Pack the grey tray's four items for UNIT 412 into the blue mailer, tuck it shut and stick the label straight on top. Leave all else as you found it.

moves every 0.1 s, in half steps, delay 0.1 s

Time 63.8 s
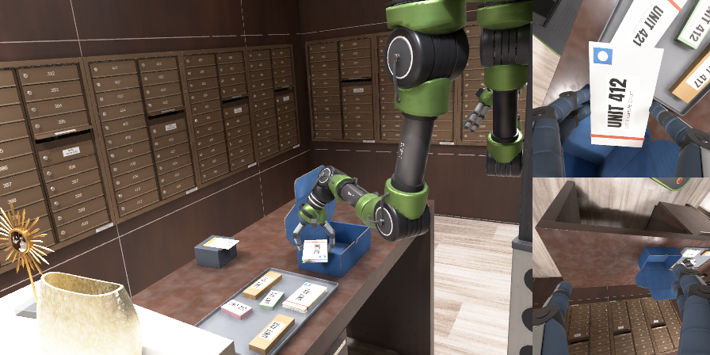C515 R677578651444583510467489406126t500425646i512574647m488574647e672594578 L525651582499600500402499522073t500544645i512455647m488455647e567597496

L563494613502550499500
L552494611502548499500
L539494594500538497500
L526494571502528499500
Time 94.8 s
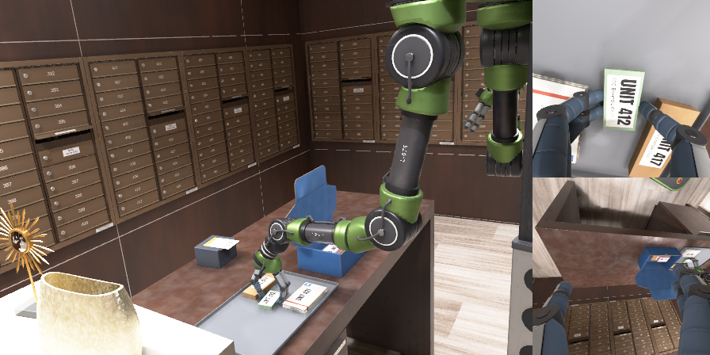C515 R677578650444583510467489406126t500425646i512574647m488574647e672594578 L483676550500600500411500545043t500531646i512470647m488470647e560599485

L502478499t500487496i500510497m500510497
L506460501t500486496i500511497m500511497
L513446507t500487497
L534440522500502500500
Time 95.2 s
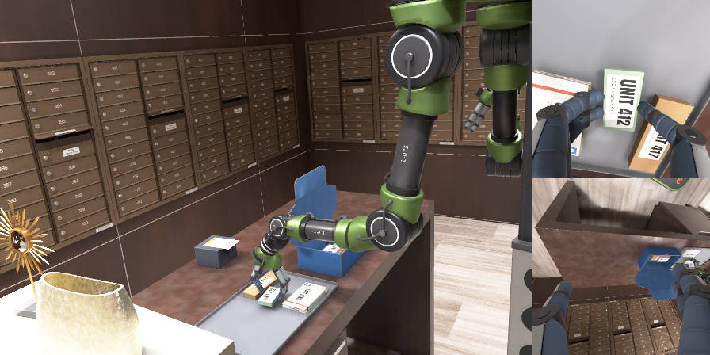C515 R676578651444583510467489406126t500425646i512574647m488574647e672594578 L483672550500600500411500545040t500529645i512471646m488471646e560599484

L556442537
L581448554500504500500
L597452562500506500500
L605454568500508500500
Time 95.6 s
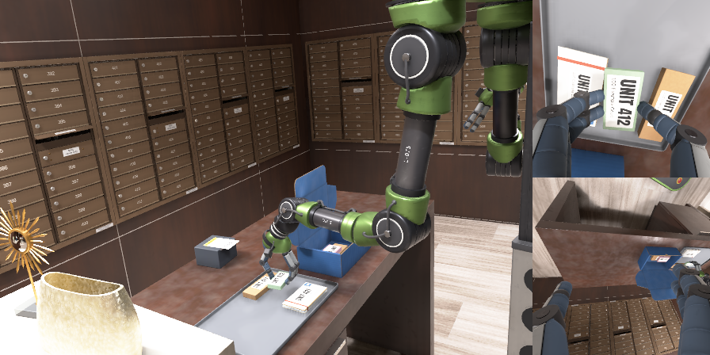C515 R677578650444583510467489406126t500425646i512574647m488574647e672594578 L493662557500600500412500547040t500529645i512471646m488471646e564600483

L607456571502508499500
L606460573502506499500
L604464577502506499500
L600470582502508499500
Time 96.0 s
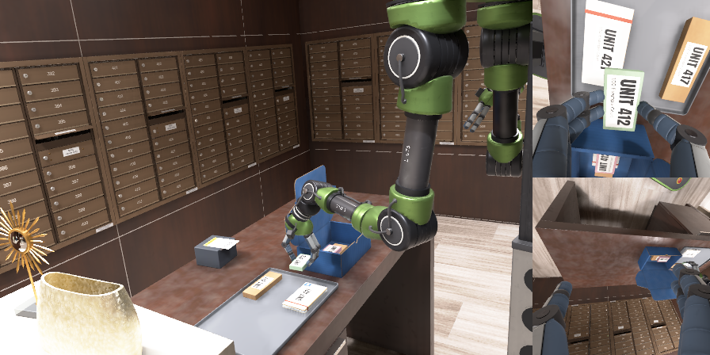C515 R677578651444583510467489406126t500425646i512574647m488574647e672594578 L512655570499600500414499550040t500529645i512471646m488471646e567600484

L596474590502508499500
L590482598500508500500
L582488604500506500500
L567492610499506498500
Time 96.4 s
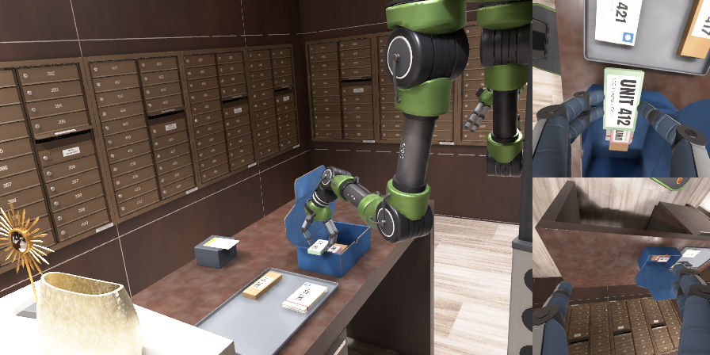C515 R677578650444583510467489406126t500425646i512574647m488574647e672594578 L528651586499600500416499554040t500529645i512471646m488471646e568599491

L552494611
L536494596
L523496570502502499500
L512496539
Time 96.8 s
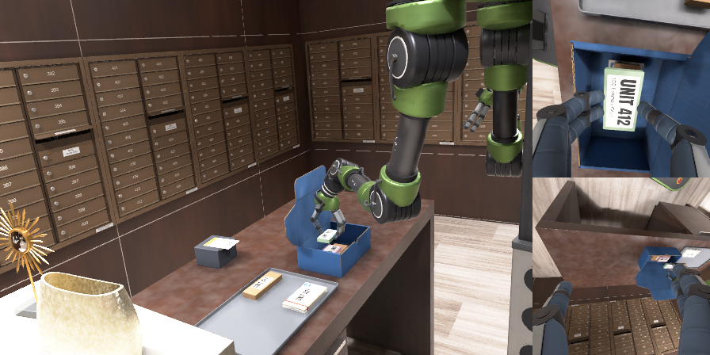C515 R677578651444583510467489406126t500425646i512574647m488574647e672594578 L537650604500600499417500556040t500529645i512471646m488471646e567593508

hold
hold
hold
hold
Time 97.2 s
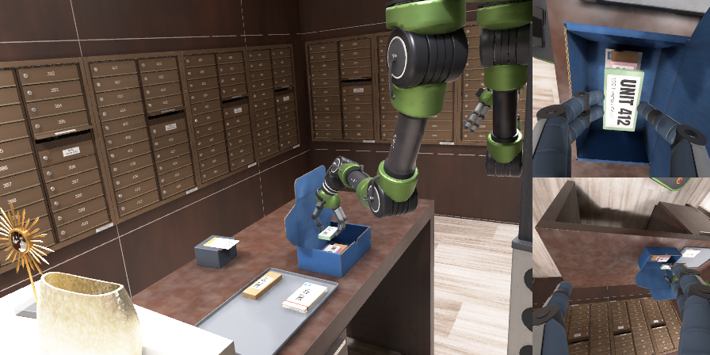C515 R677578650444583510467489406126t500425646i512574647m488574647e672594578 L538650608500600500417500556040t500529645i512471646m488471646e567591512

L499510498
L500522497
L500540497
L500552497
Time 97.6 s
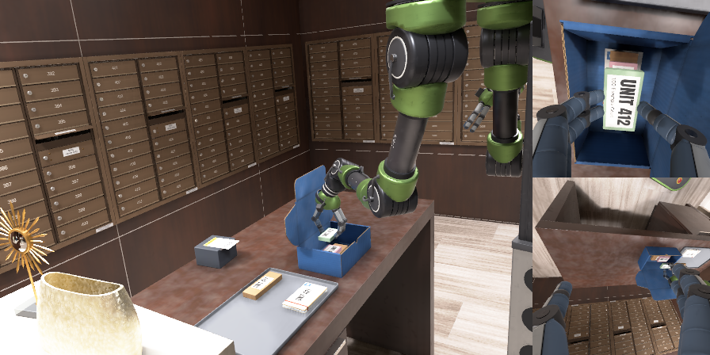C515 R677578651444583510467489406126t500425646i512574647m488574647e672594578 L538653608500600500417500556040t500529645i512471646m488471646e567591513

L500556497
L500550497
L500536497
L500524497
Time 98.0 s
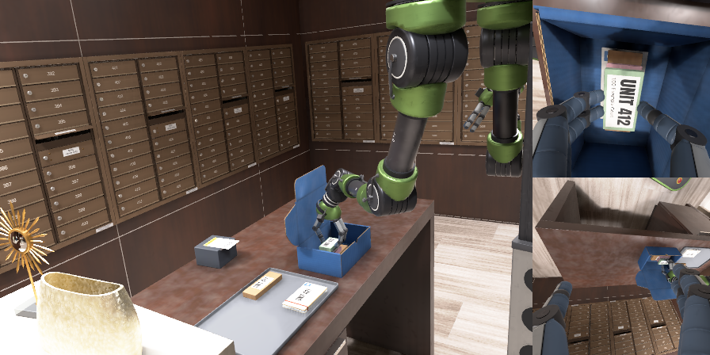C515 R677578650444583510467489406126t500425646i512574647m488574647e672594578 L538663608500600500417500556040t500529645i512471646m488471646e567591514

hold
hold
hold
hold
hold
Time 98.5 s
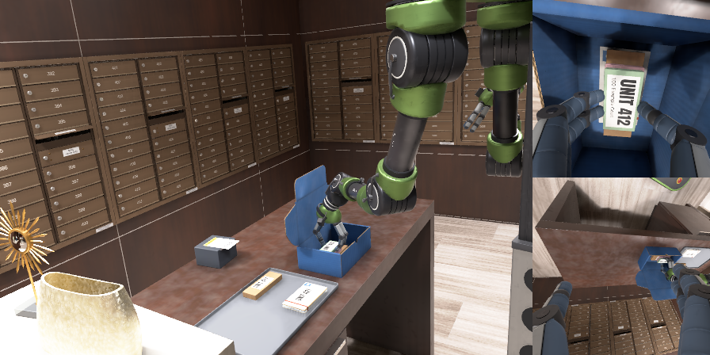C515 R677578651444583510467489406126t500425646i512574647m488574647e672594578 L538664608500600500417500556040t500529645i512471646m488471646e567591514

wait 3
Rt500508500i500492500m500492500 L499500496t500494499i500505499m500505499
Rt500512500i500488500m500488500 L499502496t500501500i500501500m500501500
Rt500511500i500489500m500489500 Lt500501500i500498500m500498500
Rt500510499i500490499m500490499 L500500497t500502500i500497500m500497500
Rt500511500i500489500m500489500 L500496497t500503500i500496500m500496500
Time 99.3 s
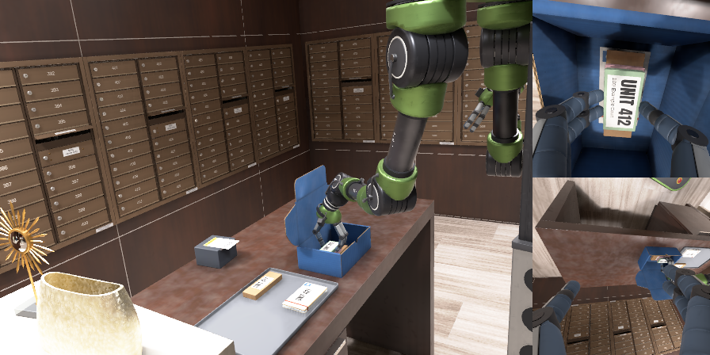C515 R677578650444583510467489406105t500438646i512560647m488560647e672594578 L538664608500600500417500556045t500531645i512469646m488470646e566591514

Rt500511500i500489500m500489500 L499488498t500503500
Rt500512500i500488500m500488500 L499464496
Rt500511500i500489500m500489500 L499440488t500502500i500498500m500498500
Rt500511500i500489500m500489500 L497416470
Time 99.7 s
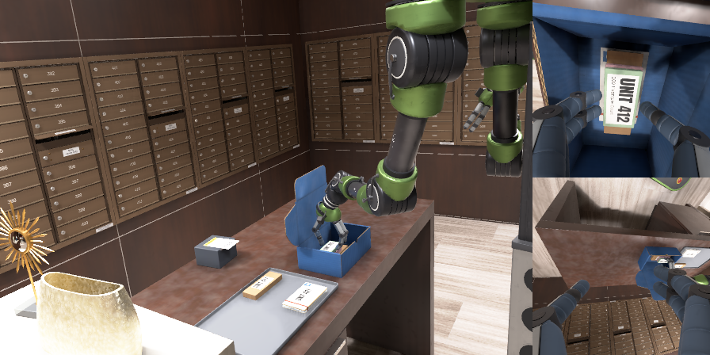C515 R676578651444583510467489406077t500452646i512546647m488546647e672594578 L537660608500600500417500556050t500534645i512467646m488467646e567591513

Rt500504500i500497500m500497500 L493406448
Rt500514498i500489499m500489499 L490402424
Rt500502500i500498500m500498500 L486404410
Rt500514498i500488499m500488499 L486408403
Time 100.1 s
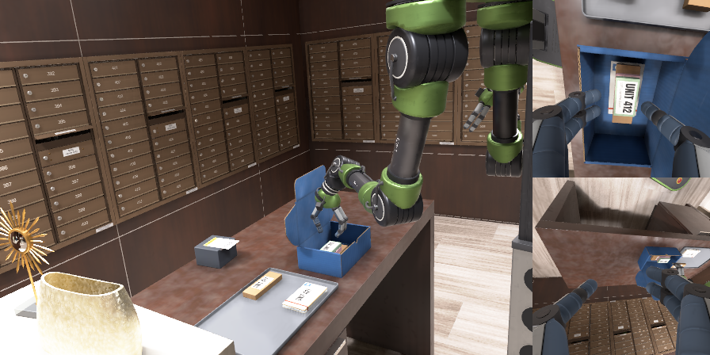C515 R677578650444583510467489406058t500463645i512538646m488538646e672594578 L536646599500600500417500556052t500535645i512466646m488466646e567594505

Rt500497500i500501500m500501500 L487414404
Rt500497500 L489430420t500501500
L491448439
L493470465
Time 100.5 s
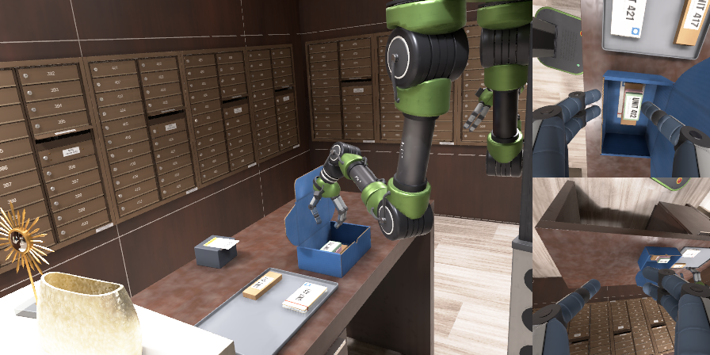C515 R677578650444583510467489406058t500462645i512537646m488537646e672594578 L534631583500600501417500556052t500535645i512466646m488466646e569598492

L497486482
hold
hold
hold
hold
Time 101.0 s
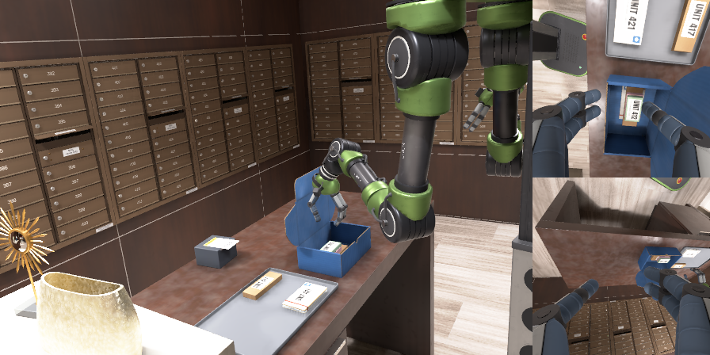C515 R677578651444583510467489406059t500461645i512538646m488538646e672594578 L534629581500600500417500556053t500535645i512466646m488466646e569599491

R501496494
R500496493
hold
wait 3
B496493506
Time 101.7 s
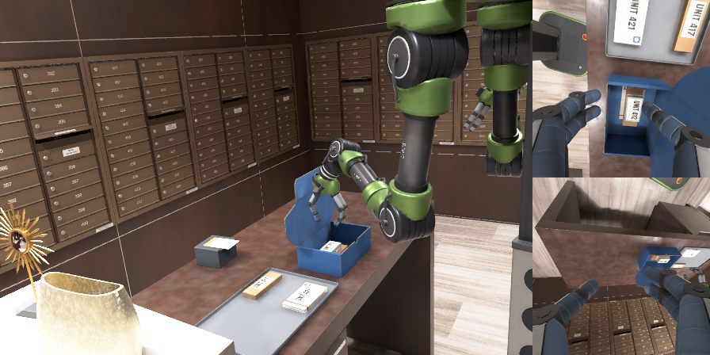C515 R676578650444583510467489406059t500461645i512538646m488538646e672594578 L534629581500600500417500556053t500535645i512466646m488466646e569599491

B490481515
B483467526
B477456534
B473449539
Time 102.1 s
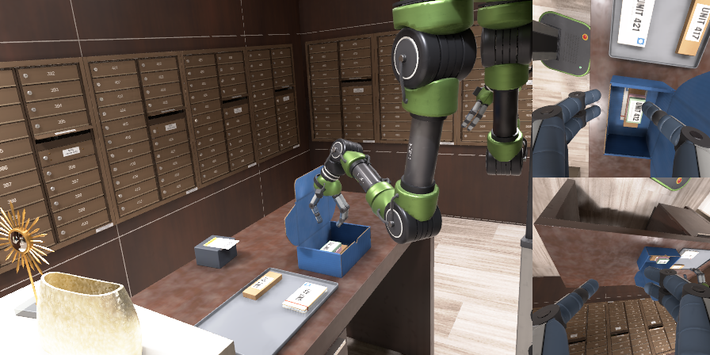C515 R676577654445583507472490404059t500461645i512538646m488538646e679594585 L538630578501600500415500552053t500535645i512466646m488466646e582599491

B472447541
B474449540
B478456535
B483466527
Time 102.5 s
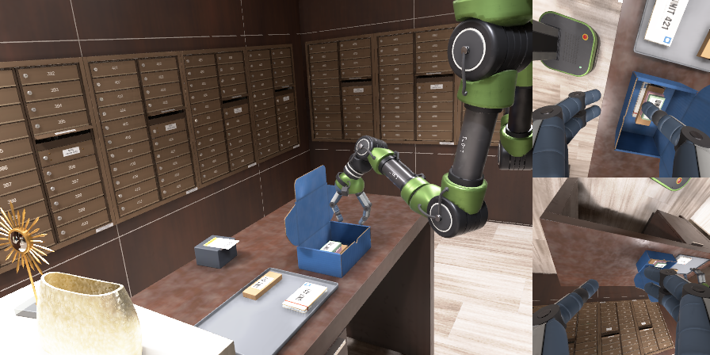C515 R684578666443582501482489402059t500461645i512538646m488538646e689594594 L553629576499600500410500543053t500535645i512466646m488466646e601599492

B489479517
hold
hold
hold
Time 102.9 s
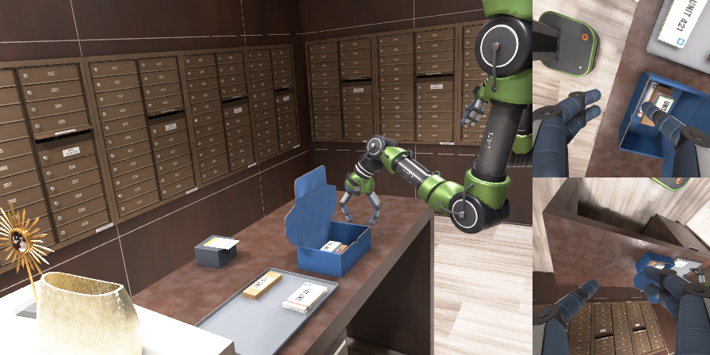C515 R684578672443582498488489401059t500461645i512538646m488538646e694594601 L559629575500600500407500538053t500535645i512466646m488466646e612599494

hold
hold
hold
hold
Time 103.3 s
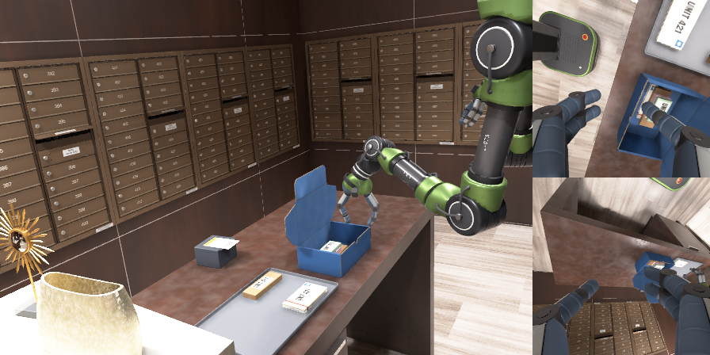C515 R683578671444583498488489401059t500461645i512538646m488538646e694594600 L557629574500600500408500538053t500535645i512466646m488466646e611599494

hold
hold
hold
hold
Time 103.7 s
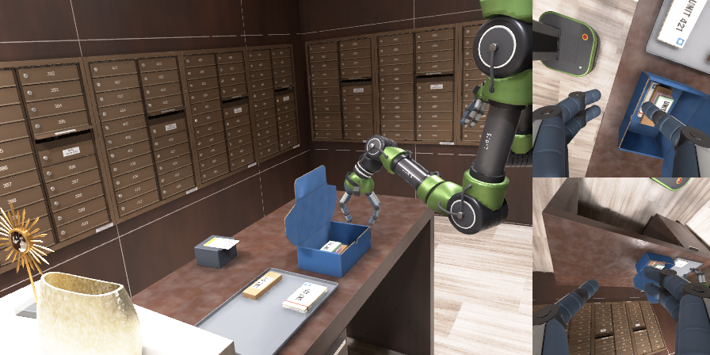C515 R684578672444583498488489401059t500461645i512538646m488538646e694594601 L558629575500600500408500538053t500535645i512466646m488466646e611599494

hold
hold
R503500498
R500506497e500508500 L500498497e498506504
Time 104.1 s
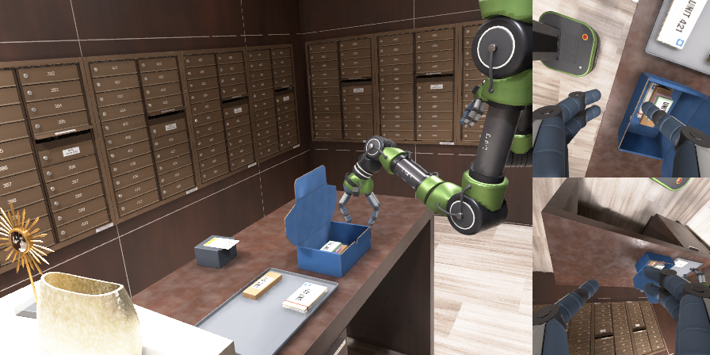C515 R684578672444583498488489401059t500461645i512538646m488538646e694594601 L558629575500600500408500538053t500535645i512466646m488466646e611599494

R499512496e500516500 Le496514505
R499522496e498524501 L499498496e496524508
R499528496e501532502 Le494530512
R500536497e501538502 L500496497e494536515
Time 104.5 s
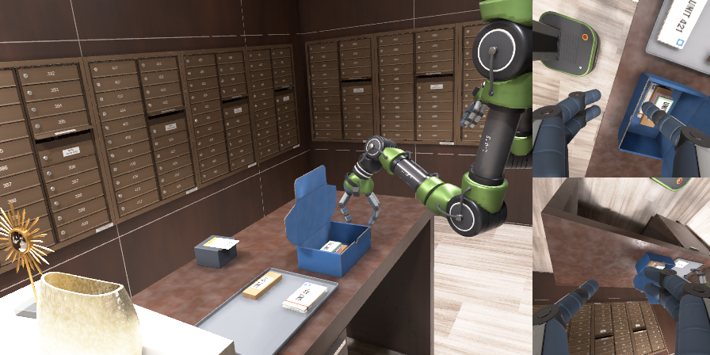C515 R684580672444583498488489401059t500461645i512538646m488538646e694596600 L558629575500600500408500538053t500535645i512466646m488466646e611601494

R502540496e501544502 Le492540516
R502544496e501548502 Le492544519
R502548496e501550502 Le490546520
R500550497e500552500 L500498497e490546523
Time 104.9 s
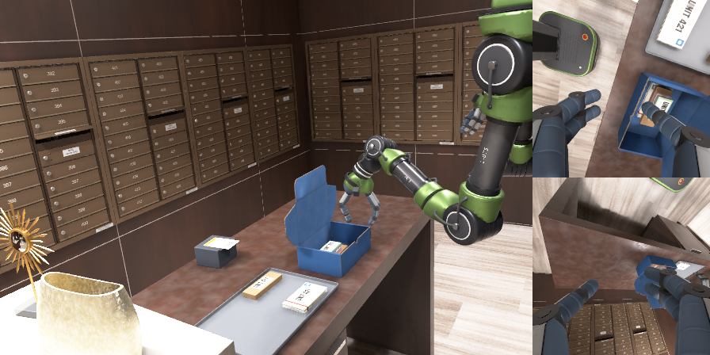C515 R684587672444583498488489401059t500461645i512538646m488538646e694603600 L558629575500600500408500538053t500535645i512466646m488466646e610607497

R500550497e500552500 Le488544524
R500548497e500550500 Le488544524
R500546497e500548500 Le488542524
R500542497e501544502 Le489538521
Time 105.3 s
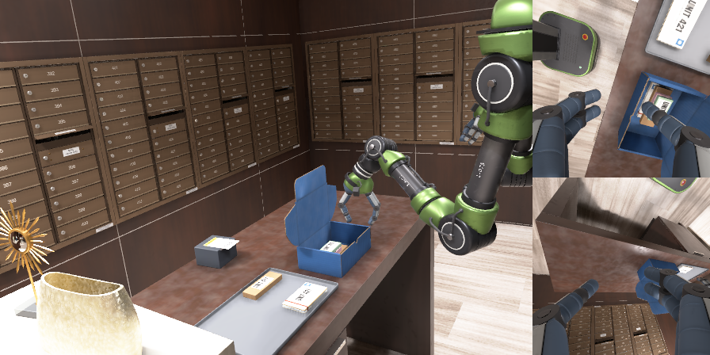C515 R684596672444583498488489401059t500461645i512538646m488538646e694612600 L558629575500600500408500538053t500535645i512466646m488466646e608615500

R500536497e500538500 L500500497e490532520
R499528496e500532500 Le492526516
R501520494e500524500
R501514494e500516500
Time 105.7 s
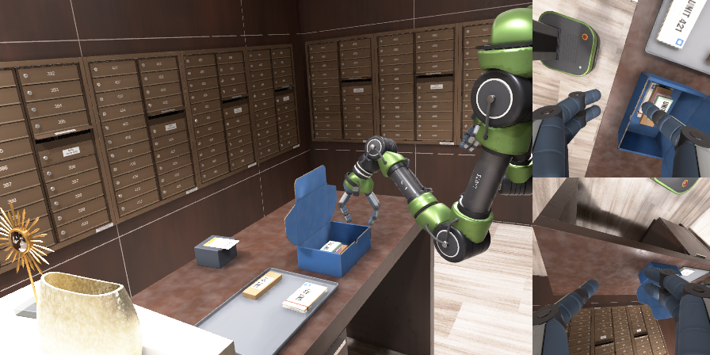C515 R684603672444583498488489401059t500461645i512538646m488538646e694619601 L558629575500600500408500538053t500535645i512466646m488466646e607621503

R502506496
hold
hold
hold
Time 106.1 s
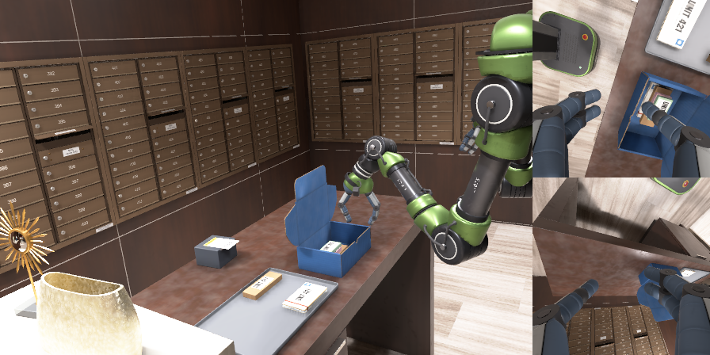C515 R684605672444583498488489401059t500461645i512538646m488538646e694621601 L558629575500600500408500538053t500535645i512466646m488466646e606623504

R482502499501498502500t500507500i500493500m500493500 L490500497504500499500t500494500i500506500m500506500
R460506500501494504500t500512500i500488500m500488500 L478500497508498497500t500489500i500512500m500512500
R427512503500488507500t500512500i500488500m500488500 L458498494514496495500t500489500
R400516504500482510500t500512500i500488500m500488500 L441498495520496493500t500499500i500501500m500501500
R380520504501480512500t500503500i500497500m500497500 L431498495524494492500t500496499i500503499m500503499
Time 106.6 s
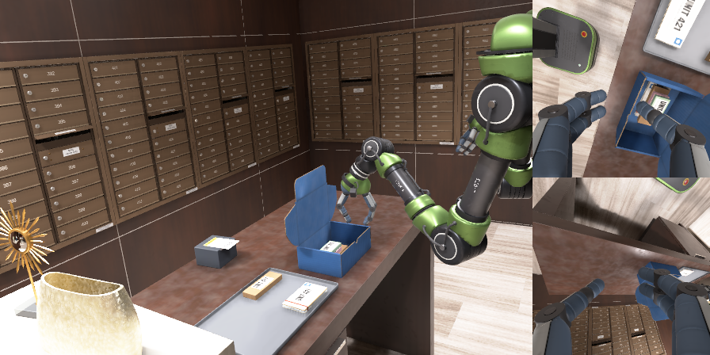C515 R678606672442581496491489401040t500471645i512528647m488528647e692621600 L555629575501600503407500537035t500527645i512475646m488475646e605622504

R371522503500478513500t500513496i500490497m500490497 L425496494527494492500t500498500i500503500m500503500
R370522501500478513500t500502500i500498500m500498500 L425496494527494492500t500496500
R370520501500478513500t500512497i500491498m500491498 L427496493527494492500t500497501i500504501m500503501
R372520500501480514500t500497502i500500501m500500501 L428496495527494492500t500498500i500501500m500501500
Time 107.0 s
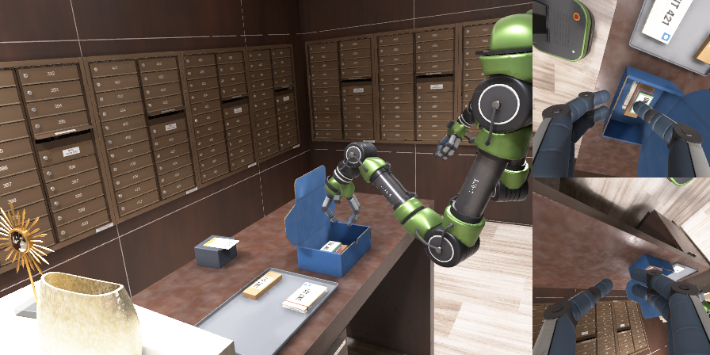C515 R654610673437577487506489401022t500481644i512520645m488520645e684623598 L541629575507598520406500534028t500523645i512478646m488478646e599622502

R370520501501480514500t500505499i500496499m500496499 L430496493528494491500t500493498i500505498m500505498
R370522501503480513500t500495502i500503501m500503501 L430496493528494491500t500498500i500502500m500502500
R369520500503480513500 L430496493528494491500t500495499i500505499m500505499
R369520497503480513500 L431496495527494492500t500500501i500500501m500500501
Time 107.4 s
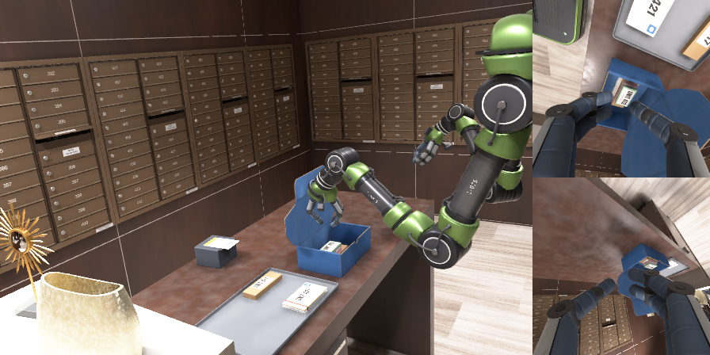C515 R634614674434573480518489402017t500484644i512517645m488517645e680623598 L531628575511594534405500531020t500519644i512481646m488481645e595621500

R369520497501480514500i500501501m500501501 L432496494528494494500t500502501i500498501m500498501
R369520497500482513500 L435494497528492494500
R369520497501482512500t500499500 L436494499530492493500
R371518496501482512500 L437494500530492493500
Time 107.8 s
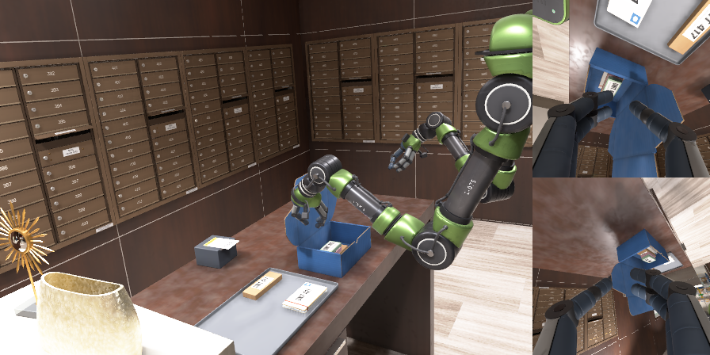C515 R611617674432568472530491405023t500480645i512520647m488520647e674622600 L519628575514586548404500527022t500520645i512481647m488481647e590620498

R370518494503482513500 L440496501530494493500t500501500
R370518494503482513500 L442496504531494494500
R368518492503484513500 L445494507529492495500
R370516494501484512500 L447494513531492494500
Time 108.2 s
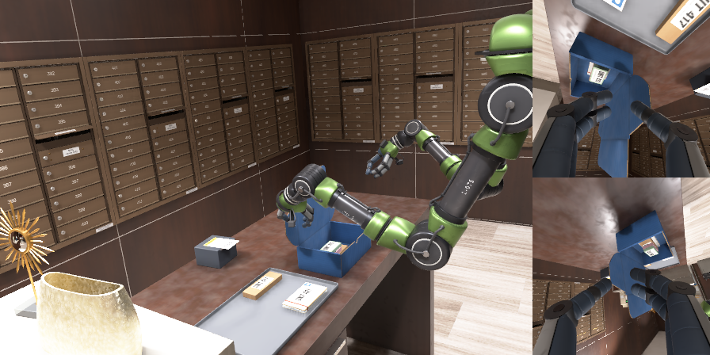C515 R586621673431563464542495410024t500479645i512520647m488520647e665618605 L507626576515574565403500523024t500521645i512480647m488480647e584619496

R371518493503486510500 L451496518528492494500
R380516488503486510500 L460498523528494494500
R394518483502490509500 L469500526524494495500
R419518474502494506500 L490508530518496497500
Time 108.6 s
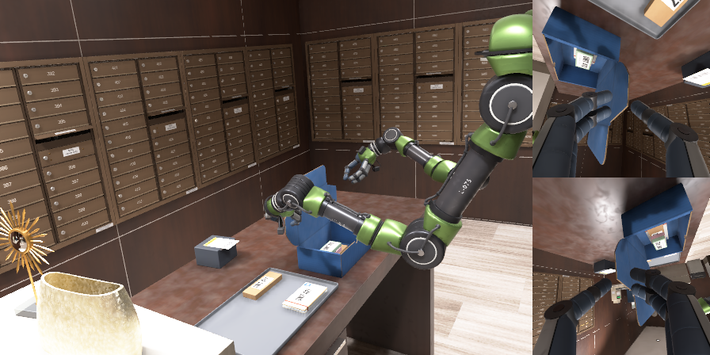C515 R564625671431559458551498414024t500479645i512520647m488520647e655614609 L498626580515562577402500519024t500521645i512480647m488480647e581617496

R444520467 L508514534
R462522461 L522520536
R472522461501500502500 L527520535
R480516467 L523518530
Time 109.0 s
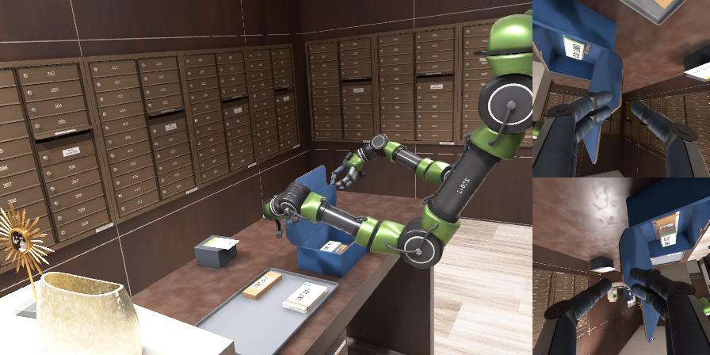C515 R553628666431558457552500415024t500479645i512520647m488520647e653614606 L499628586515558580402500518024t500521645i512480647m488480647e582617497

R486512475 L518512524
R492506486 L510506513
hold
hold
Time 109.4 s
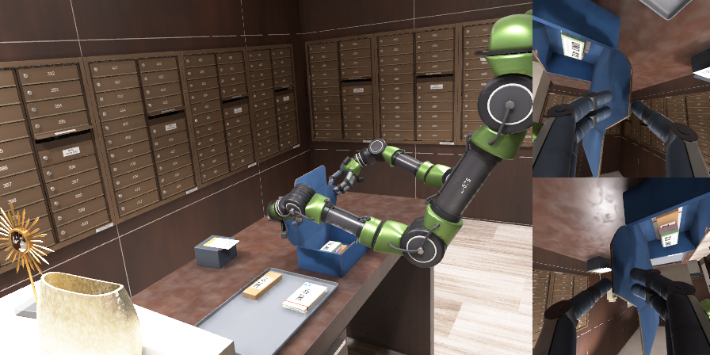C515 R551631662430558457552500415024t500479645i512520647m488520647e653615605 L502631590515558580402500518024t500521645i512480647m488480647e584618498

hold
R503498498
hold
hold
L502498499
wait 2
Rt500505500i500495500m500495500 L503498500t500495500i500505500m500505500
R503498498500502500500 L502498503
R504498499t500505500i500495500m500495500 Lt500495500i500506500m500505500
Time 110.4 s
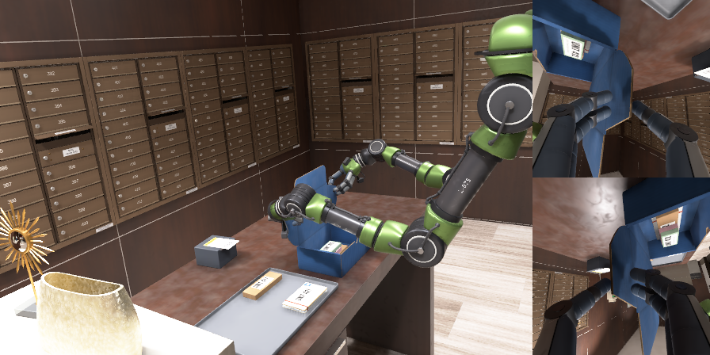C515 R551631662430558457552500415020t500481645i512518647m488518647e653615604 L502631590515558580402500518020t500519645i512482647m488482647e584618498

R504498499500504500500t500505500i500495500m500495500 Lt500495500i500506500m500506500
R504498499t500505500i500495500m500495500 Lt500495500i500506500m500505500
Rt500505500i500495500m500495500 L502500499t500495500i500506500m500506500
Rt500505500i500495500m500494500 Lt500495500i500506500m500506500
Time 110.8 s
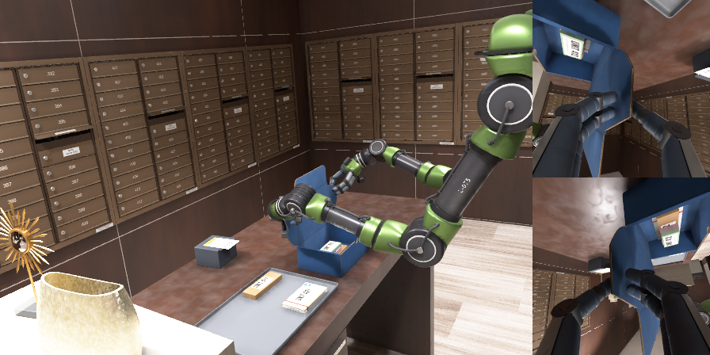C515 R551631662430558458551500414010t500486645i512513647m488513647e653615604 L502631591515558580402500518009t500514645i512488647m488487647e583618499

R503498498500502500500t500505500i500495500m500499500 L503500498500498500500t500499500i500506500m500501500
R508500494500508500500t500499500i500494500 L509500496500492500500t500497499i500502499m500503499
R513500487500514500500t500503498i500498499m500495498 L517500492500484500500t500492496i500504497m500507496
R519500478500524500500t500508496i500496497m500490496 L527498489500476500500t500488494i500507496m500510495
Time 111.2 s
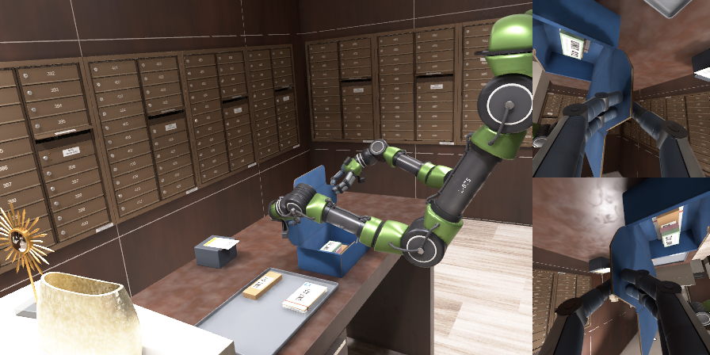C515 R552631662429558460549500413004t500489646i512506647m488512648e654617602 L502631591513558581401500516003t500511646i512494647m488489647e585619498

R523498470500532500500t500513494i500493496m500488495 L536498488500468500500t500488494i500507496m500511495
R525498463500538500500t500513494m500488495 L543498490500462500500
R521498459500540500500 L545498493500460500500
R516498455498540501500 L546498500501458502500i500505498
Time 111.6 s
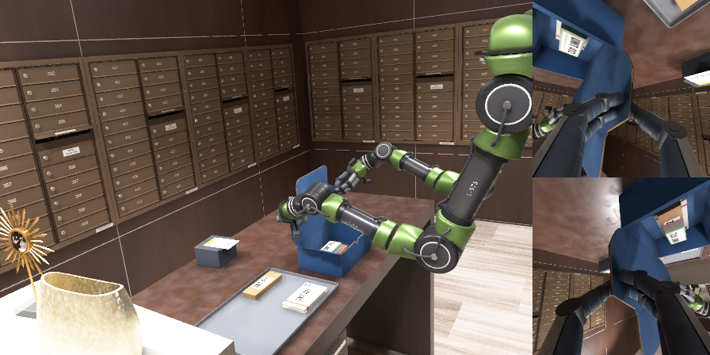C515 R556631658423558474532500405000t500490645i512504645m488509646e661622591 L507631589497558581400500497000t500510644i512496645m488491646e596623494

R509498453498542501500 L546498508501460502500m500509497
R504498452498542501500i500494497m500492497 L545498513500458500500
R498498451501542502500 L545498519502460499500
R492498453501540502500 L541498521502458499500i500508497m500505498
